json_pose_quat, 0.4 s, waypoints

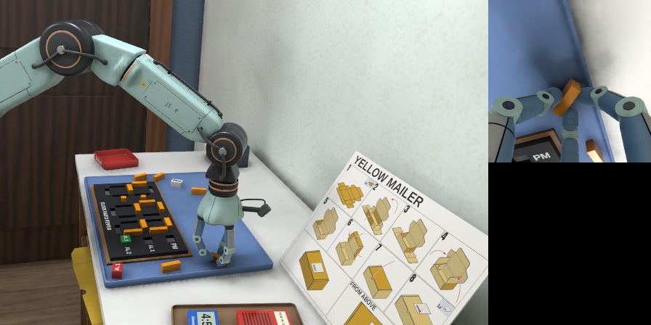R 562 -169 884, 0 0 -100, -61 -80 0, 17, tips 0 -18 147, 15 9 147, -12 8 147. Base. Camera 417 -1121 1463, 18 92 -35, 98 -15 10
{"arm": {"position": [0.562, -0.169, 0.884], "rotation": [0.000, 0.948, -0.320, -0.001], "gripper": 0.017, "thumb": [0.000, -0.018, 0.147], "index": [0.015, 0.009, 0.147], "middle": [-0.012, 0.008, 0.147]}, "base": [0.000, 0.000, 0.000]}

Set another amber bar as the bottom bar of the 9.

{"arm": {"position": [0.535, -0.153, 0.919], "rotation": [-0.004, 0.932, -0.364, 0.001], "gripper": 0.000, "thumb": [0.000, -0.010, 0.144], "index": [0.008, 0.005, 0.144], "middle": [-0.008, 0.005, 0.144]}}
